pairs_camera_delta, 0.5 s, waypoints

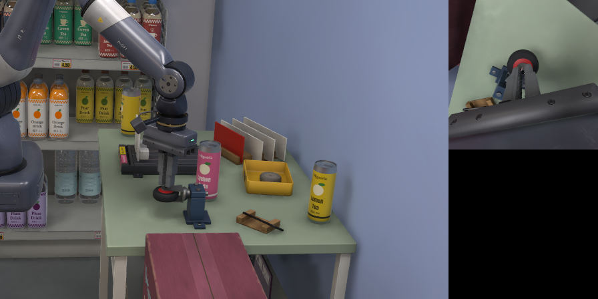R -125 66 1616, -10 94 33, -83 -26 49, 8. Base. Camera 712, 8 -94 -34

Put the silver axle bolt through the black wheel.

position x=+1 y=+2 z=+0 rotation rx=-2.0 ry=+22.0 rz=+6.5 grip=-8 | base forward=+0 left=+0 turn_left=+0.0
